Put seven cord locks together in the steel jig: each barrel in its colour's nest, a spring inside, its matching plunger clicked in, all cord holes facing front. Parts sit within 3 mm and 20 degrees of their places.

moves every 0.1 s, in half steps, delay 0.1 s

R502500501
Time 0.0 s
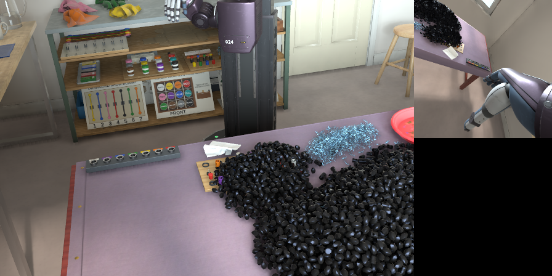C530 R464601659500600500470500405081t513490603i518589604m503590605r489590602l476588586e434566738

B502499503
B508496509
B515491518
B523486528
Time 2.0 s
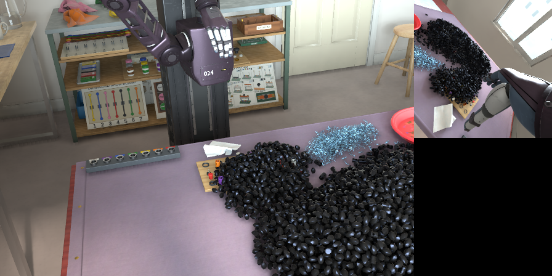C530 R503601552500600500544500410081t513490603i518589604m503590605r489590602l476588586e426566589

B530483536
B523487528
B515492518
B507496509
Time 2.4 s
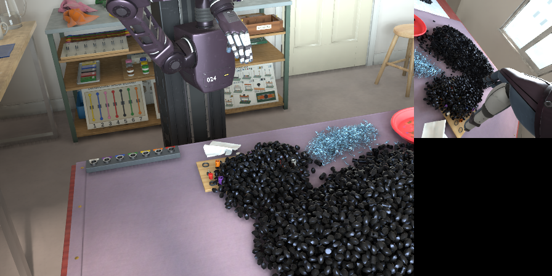C530 R512601543500600500552500415081t513490603i518589604m503590605r489590602l476588586e433566572

hold
hold
hold
hold
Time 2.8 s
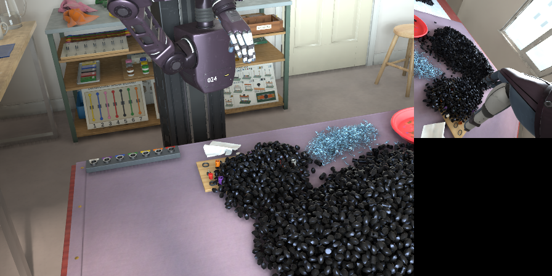C530 R513601543500600500553500415081t513490603i518589604m503590605r489590602l476588586e433566571

hold
R501500503
Re498496499
Re497490497
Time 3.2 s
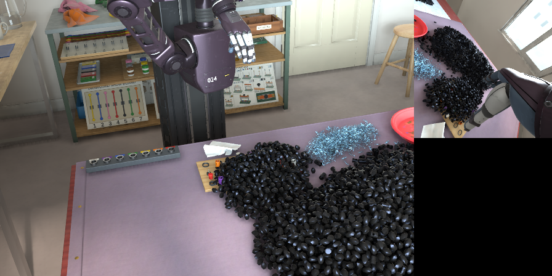C530 R513601543500600500553500415081t513490603i518589604m503590605r489590602l476588586e433566571

Re497486497
Re498484495
Re496482494
Re496478494
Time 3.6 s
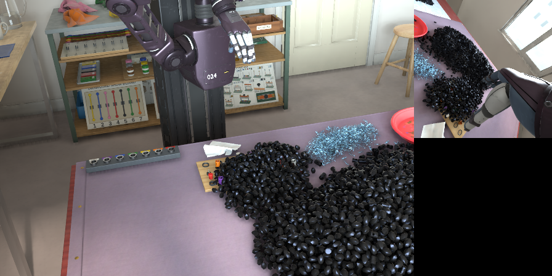C530 R513601543500600500553500415081t513490603i518589604m503590605r489590602l476588586e433562570

Re497476492
Re497474492
Re498470490
R502502501e498468490
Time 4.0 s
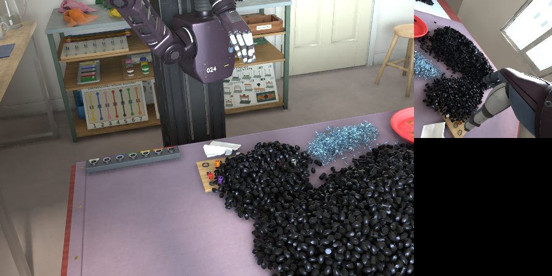C530 R513601543500600500553500415081t513490603i518589604m503590605r489590602l476588586e432557569

Re500466489
Re500466489
Re500466489
R501500503e502466490
